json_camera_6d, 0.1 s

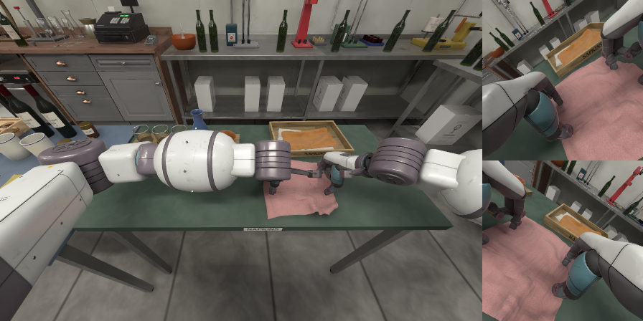R 295 77 612, -5 70 71, -10 -71 70, 31, tips 23 22 154, 22 93 155, 9 54 93. L 109 74 614, 4 70 72, -9 72 -69, 33, tips 22 -19 153, 22 -92 155, 9 -54 93. Base. Head 0 46. Camera 1333, 0 -70 -72
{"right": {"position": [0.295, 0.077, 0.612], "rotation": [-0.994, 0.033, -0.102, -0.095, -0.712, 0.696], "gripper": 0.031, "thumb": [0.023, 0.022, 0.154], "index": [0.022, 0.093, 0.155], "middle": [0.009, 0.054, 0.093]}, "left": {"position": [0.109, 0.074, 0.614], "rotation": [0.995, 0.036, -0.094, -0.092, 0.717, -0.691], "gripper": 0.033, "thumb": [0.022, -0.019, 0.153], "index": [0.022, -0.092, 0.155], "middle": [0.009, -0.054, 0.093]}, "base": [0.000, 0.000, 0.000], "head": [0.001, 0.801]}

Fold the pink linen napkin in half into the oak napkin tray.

{"right": {"position": [0.296, 0.079, 0.616], "rotation": [-0.988, 0.069, -0.139, -0.147, -0.701, 0.698], "gripper": 0.030, "thumb": [0.021, 0.021, 0.153], "index": [0.022, 0.088, 0.155], "middle": [0.009, 0.054, 0.093]}, "left": {"position": [0.110, 0.078, 0.616], "rotation": [0.989, 0.072, -0.131, -0.144, 0.706, -0.693], "gripper": 0.030, "thumb": [0.022, -0.019, 0.153], "index": [0.023, -0.085, 0.155], "middle": [0.009, -0.054, 0.093]}, "base": [0.000, 0.000, 0.000], "head": [0.000, 0.801]}
